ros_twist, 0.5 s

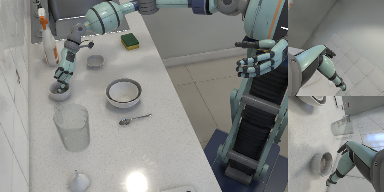R 545 -734 82, 43 -45 -78, 73 68 1, 70, tips 14 -11 123, 15 105 124, 6 43 74, -10 40 66. L 478 -58 437, 38 -91 -17, -92 -36 -14, 96, tips 15 12 123, 21 -106 124, 4 -106 125, -13 -107 122. Camera 1260 109 1018, -61 -37 -70, -52 86 -1

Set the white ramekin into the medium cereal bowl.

right_twist: {linear: {x: -0.001, y: -0.003, z: -0.054}, angular: {x: -0.01, y: 0.00, z: -0.01}}
right_gripper: {position: 0.072}
right_thumb: {thumb_x: 0.000, thumb_y: 0.000, thumb_z: 0.000}
right_index: {index_x: 0.000, index_y: 0.000, index_z: 0.000}
right_middle: {middle_x: 0.000, middle_y: 0.000, middle_z: 0.000}
right_ring: {ring_x: 0.000, ring_y: 0.000, ring_z: 0.000}
left_twist: {linear: {x: 0.000, y: 0.000, z: 0.000}, angular: {x: 0.00, y: 0.00, z: 0.00}}
left_gripper: {position: 0.096}
left_thumb: {thumb_x: 0.000, thumb_y: 0.000, thumb_z: 0.000}
left_index: {index_x: 0.000, index_y: 0.000, index_z: 0.000}
left_middle: {middle_x: 0.000, middle_y: 0.000, middle_z: 0.000}
left_ring: {ring_x: 0.000, ring_y: 0.000, ring_z: 0.000}
